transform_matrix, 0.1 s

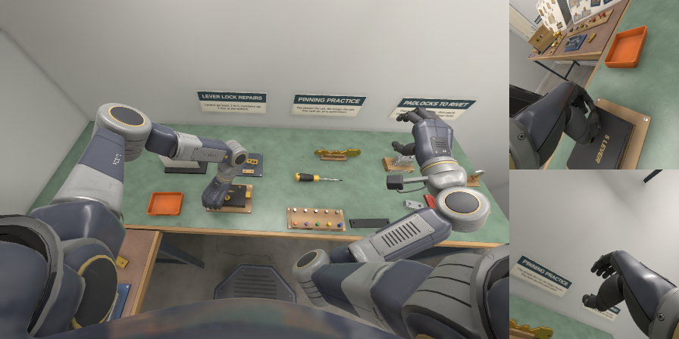R 479 -358 355, 77 -4 -64, 64 -3 77, 50, tips 15 14 124, 21 79 126, 4 79 125, -12 80 122, -28 82 109. L 388 170 35, 0 0 -100, 79 -61 0, 0, tips 18 -35 106, 19 -55 108, 7 -44 74, -10 -40 65, -22 -39 59. Base. Head 3 58. Camera 102 4 739, 53 3 -85, 5 -100 0
right matrix: 0.055 0.641 0.766 0.479 0.999 -0.034 -0.043 -0.358 -0.002 0.767 -0.642 0.355; gripper: 0.050; thumb: 0.015 0.014 0.124; index: 0.021 0.079 0.126; middle: 0.004 0.079 0.125; ring: -0.012 0.080 0.122; little: -0.028 0.082 0.109
left matrix: 0.613 0.790 0.004 0.388 0.790 -0.613 0.004 0.170 0.005 0.000 -1.000 0.035; gripper: 0.000; thumb: 0.018 -0.035 0.106; index: 0.019 -0.055 0.108; middle: 0.007 -0.044 0.074; ring: -0.010 -0.040 0.065; little: -0.022 -0.039 0.059
base: 0.000 0.000 0.000
head: 0.055 1.012

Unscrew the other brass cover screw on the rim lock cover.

right matrix: 0.055 0.641 0.765 0.479 0.999 -0.034 -0.043 -0.358 -0.001 0.767 -0.642 0.354; index: 0.021 0.080 0.126; little: -0.027 0.082 0.109
left matrix: 0.348 0.938 0.001 0.389 0.938 -0.348 0.005 0.168 0.005 -0.001 -1.000 0.035; thumb: 0.019 -0.043 0.102; index: 0.020 -0.048 0.103; middle: 0.007 -0.044 0.071; ring: -0.010 -0.040 0.063; little: -0.020 -0.039 0.057
